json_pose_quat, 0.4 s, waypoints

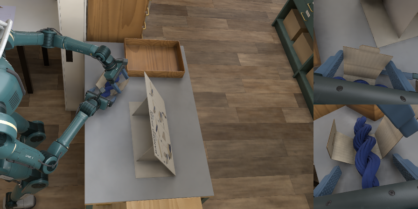R 525 117 16, 50 69 -52, 81 -58 1, 110. L 621 129 75, 49 -36 -80, -59 -81 0, 89. Base. Camera 291 -816 1448, 29 48 -83, 95 -24 19
{"right": {"position": [0.525, 0.117, 0.016], "rotation": [0.220, -0.773, -0.400, -0.440], "gripper": 0.110}, "left": {"position": [0.621, 0.129, 0.075], "rotation": [0.099, 0.901, -0.292, 0.304], "gripper": 0.089}, "base": [0.000, 0.000, 0.000]}

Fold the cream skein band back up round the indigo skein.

{"right": {"position": [0.534, 0.129, 0.018], "rotation": [0.220, -0.774, -0.401, -0.439]}, "left": {"rotation": [0.098, 0.901, -0.293, 0.304], "gripper": 0.088}}
